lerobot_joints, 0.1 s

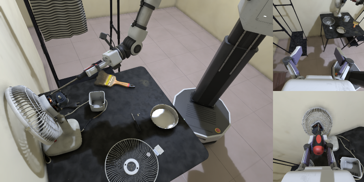R joints 109 49 77 -14 50 -155, 649 -728 1051, 81 -54 -21, -56 -63 -53, 25. L joints 151 45 120 60 -23 40, 545 274 1194, 51 -69 -51, -81 -58 -2, 96. Torso joints 797. Camera 1068 -445 1533, -63 -12 -77, -30 95 10
{"right_j1.pos": 108.9, "right_j2.pos": 49.4, "right_j3.pos": 77.0, "right_j4.pos": -13.5, "right_j5.pos": 50.0, "right_j6.pos": -155.2, "right_grip.pos": 26, "left_j1.pos": 151.1, "left_j2.pos": 45.4, "left_j3.pos": 120.0, "left_j4.pos": 59.8, "left_j5.pos": -23.4, "left_j6.pos": 39.7, "left_grip.pos": 100, "t1.pos": 796.6}

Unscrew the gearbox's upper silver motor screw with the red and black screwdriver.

{"right_j1.pos": 110.4, "right_j2.pos": 50.3, "right_j3.pos": 79.2, "right_j4.pos": -13.6, "right_j5.pos": 50.9, "right_j6.pos": -154.7, "right_grip.pos": 1, "left_j1.pos": 151.3, "left_j2.pos": 45.5, "left_j3.pos": 120.1, "left_j4.pos": 59.6, "left_j5.pos": -23.3, "left_j6.pos": 39.8, "left_grip.pos": 100, "t1.pos": 796.5}
